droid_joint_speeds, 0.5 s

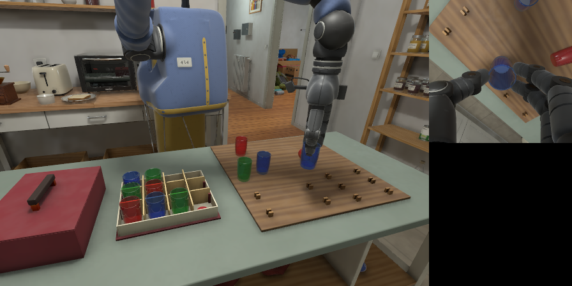R joints 116 9 -114 86 -71 26 39, 822 71 158, 1 0 -100, -60 80 -1, 33, tips 0 -28 176, 15 28 178, -15 28 178. Torso joints 601. Base. Camera 1199 -388 404, -82 39 -42, 42 91 1

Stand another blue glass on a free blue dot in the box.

[0.09, 0.39, -0.06, 0.41, 0.03, -0.10, -0.01, 0.88, 0.000, 0.000, 0.000, 0.000, 0.000, 0.000, 0.000, 0.000, 0.000, 0.000, 0.000, 0.000, 0.000]
